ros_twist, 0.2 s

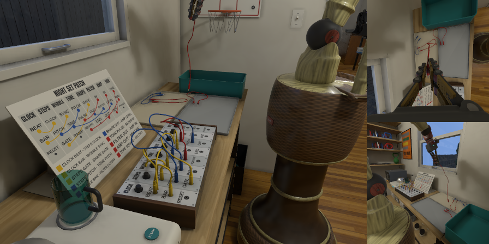R 557 -112 1295, 22 -32 -92, -88 35 -33, 8. Base. Camera 687 1012 1318, -7 -90 -42, -100 8 0

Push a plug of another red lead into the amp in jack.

twist: {linear: {x: -0.242, y: 0.085, z: 0.000}, angular: {x: -0.57, y: 0.41, z: 1.72}}
gripper: {position: 0.000}
cmd_vel: {linear: {x: 0.000, y: 0.000}, angular: {z: 0.00}}
